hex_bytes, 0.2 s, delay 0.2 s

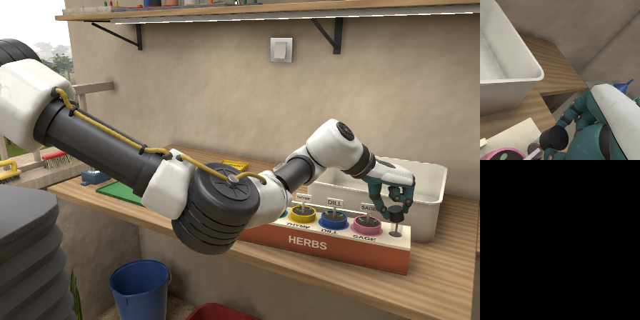R 324 356 730, 27 96 3, 96 -27 11, 13, tips 15 28 124, 15 67 125, 7 45 63, -10 42 56, -22 41 51. Base. Camera 479, 0 31 95, 100 1 0

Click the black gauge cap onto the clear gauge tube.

7FF8168158BC7F37FBFFF800800800800800800800800800800800800800800800800800800
